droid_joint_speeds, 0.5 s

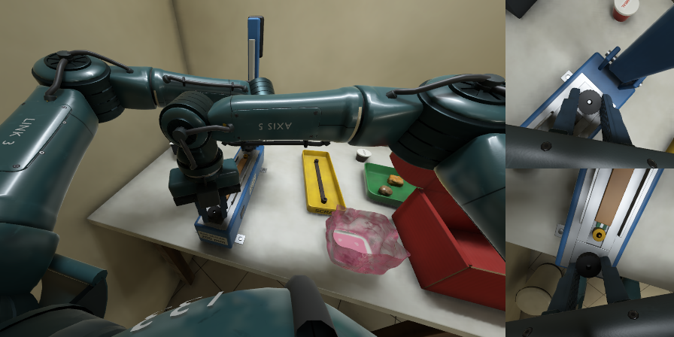R joints 105 -12 -90 90 -75 87 -110, 297 152 99, 0 0 -100, 52 -85 0, 28. L joints 108 26 -107 92 78 -84 97, 565 151 102, 40 26 -88, 53 -85 -1, 27. Torso joints 246. Base. Head 14 40. Camera 111 21 403, 74 19 -64, 25 -97 0

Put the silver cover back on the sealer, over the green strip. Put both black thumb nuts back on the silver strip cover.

[0.13, -0.02, -0.10, -0.02, 0.13, -0.14, 1.75, 0.80, -0.10, 0.49, 0.14, 0.18, 0.26, 0.68, -2.03, 0.80, 0.001, 0.000, 0.000, 0.000, 0.00, 0.00]
